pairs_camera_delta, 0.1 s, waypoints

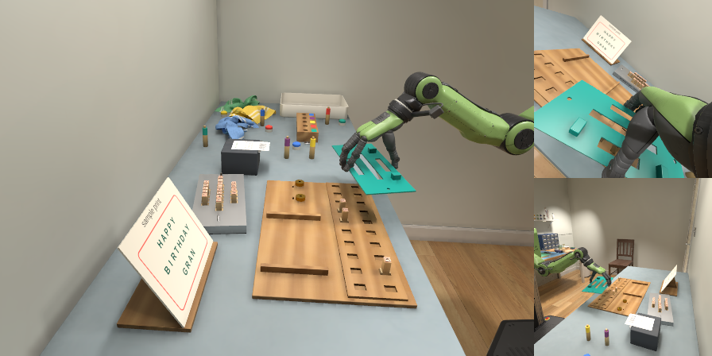R 256 -29 944, -5 91 42, -99 1 -14, 96, tips 15 -19 119, 21 108 123, 4 108 125, -13 108 122. Base. Camera 482, 3 -91 -42

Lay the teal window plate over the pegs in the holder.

position x=-1 y=+0 z=-1 rotation rx=+0.1 ry=+0.0 rz=-0.1 thumb thumb_x=-2 thumb_y=+4 thumb_z=+1 index index_x=+0 index_y=-1 index_z=+0 middle middle_x=+0 middle_y=-2 middle_z=+0 ring ring_x=+1 ring_y=-3 ring_z=+1 | base forward=-4 left=+0 turn_left=-0.8
